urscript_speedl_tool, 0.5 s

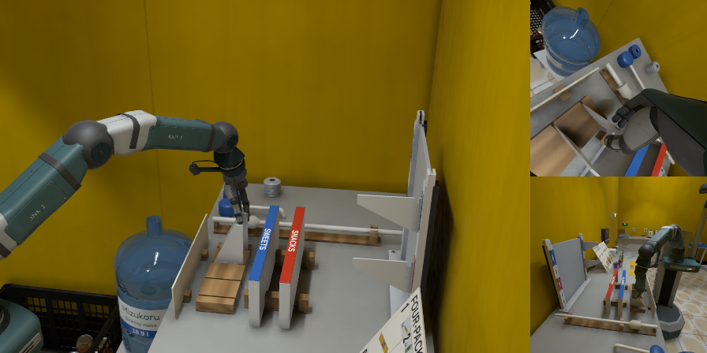R -62 839 1445, 18 89 -41, 14 39 91, 26, tips 15 27 124, 21 67 125, 4 67 125. Base. Camera 965, 0 45 89, 100 0 0

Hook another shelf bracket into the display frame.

speedl(in_tool([0.018, 0.038, 0.071, 0.00, 0.00, 0.00]), a=5)
rq_move(187)
set_thumb([0.000, 0.000, 0.000])
set_index([0.000, 0.000, 0.000])
set_middle([0.000, 0.000, 0.000])
set_base([0.000, 0.000, 0.000])
